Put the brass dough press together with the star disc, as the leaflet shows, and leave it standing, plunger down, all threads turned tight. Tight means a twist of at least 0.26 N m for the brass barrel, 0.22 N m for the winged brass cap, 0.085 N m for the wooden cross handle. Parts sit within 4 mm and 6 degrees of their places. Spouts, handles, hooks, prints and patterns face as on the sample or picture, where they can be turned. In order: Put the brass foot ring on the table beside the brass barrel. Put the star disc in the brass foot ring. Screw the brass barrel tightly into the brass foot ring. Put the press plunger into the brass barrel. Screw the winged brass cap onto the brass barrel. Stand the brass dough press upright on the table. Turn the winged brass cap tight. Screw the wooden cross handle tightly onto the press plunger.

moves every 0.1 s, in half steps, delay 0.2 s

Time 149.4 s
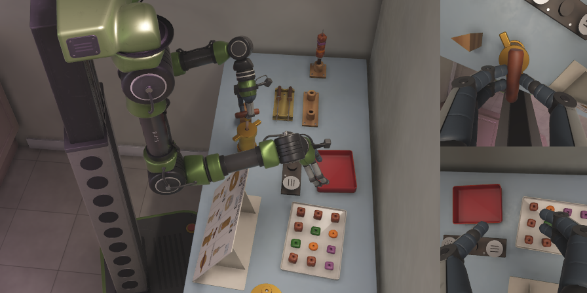C550 R560867534550587501502500400074t500454645i512545647m488545646e448824503 L506865595501600501508501400013t500515643i512485646m488485645e419824611

L498492500500432500500
L496492497500388500500
L496494497498366500500
L498494498498362498500
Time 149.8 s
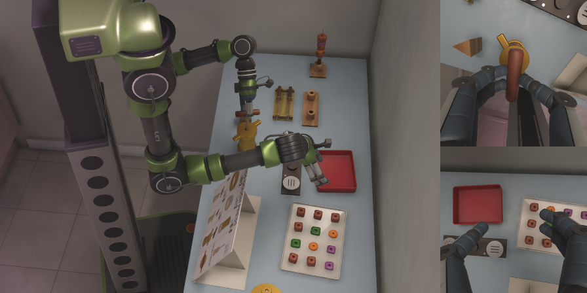C550 R561867535550587501502500400074t500454645i512545647m488545646e448824503 L506865596499600501540502408013t500515644i512485646m488485645e415824611

L500496498500362498500
L502504498501394496500
L500514498499438496500
L498516498
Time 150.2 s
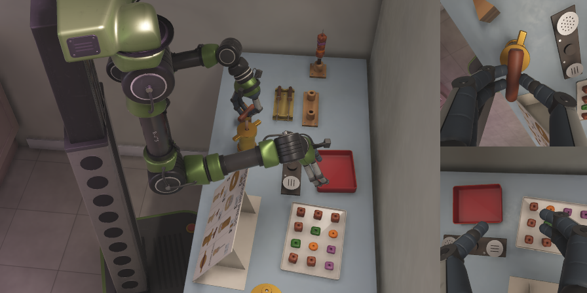C550 R560867535550587501502500400074t500454645i512545647m488545646e448824503 L506865595499600501591501459013t500515644i512485646m488485645e406822613

L496512499
L496512499
hold
hold
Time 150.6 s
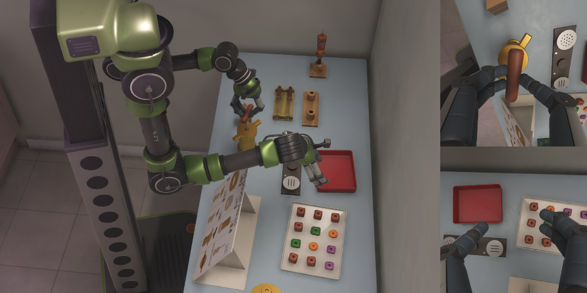C550 R560867535550587501502500400074t500454645i512545647m488545646e448824503 L506865595500600500593500464013t500515643i512485646m488485645e405822614

L496512501500544502500
L496512501500588502500
L496512501500624502500
L496512501498638500500
L496512501498642500500
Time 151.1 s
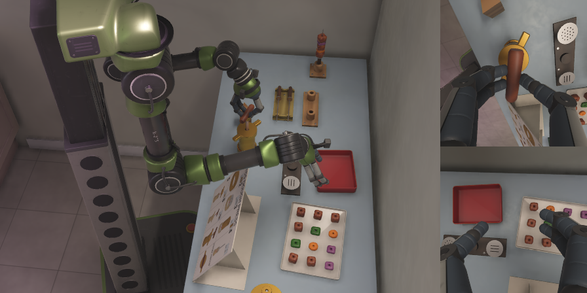C550 R560867535550587501502500400074t500454645i512545647m488545646e448824503 L506865595499600501580501439013t500515643i512485646m488485645e408823612

L496510501498640500500
L498502500498602502500
L498492500498554502500
L498490500498480502500
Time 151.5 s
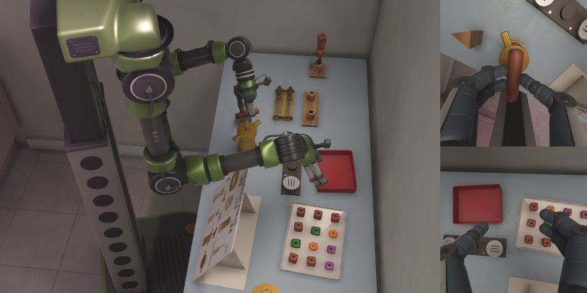C550 R560867534550587501502500400074t500454645i512545647m488545646e448824503 L506865595501600502512501401013t500515643i512485646m488485645e419824611

L498492500498422500500
L496494499498380500500
L496494497498366500500
L498496498500362498500
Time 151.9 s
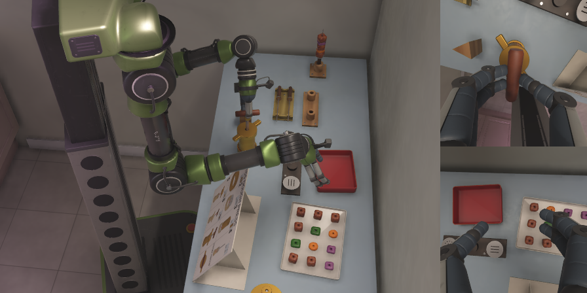C550 R561867535550587501502500400074t500454645i512545647m488545646e448824503 L506865596499600501535501406013t500515644i512485646m488485645e415824611

L500496498500366498500
L500506498499402496500
L500514498499450496500
L496516497498520498500
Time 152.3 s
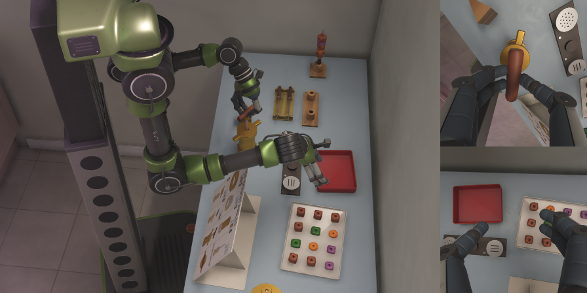C550 R560867535550587501502500400074t500454645i512545647m488545646e448824503 L505865596498600501587502451013t500515643i512485646m488485645e406822613

L494512499500578500500
L496512501500618500500
L496512501500636500500
L498512502498642500500
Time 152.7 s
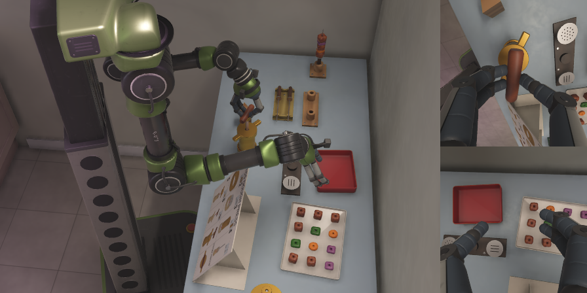C550 R560867535550587501502500400074t500454645i512545647m488545646e448824503 L505866595500600501580501441013t500515643i512485646m488485645e408822612

L496510501498640502500
L496502501498606502500
L498494500
L498492500498488502500
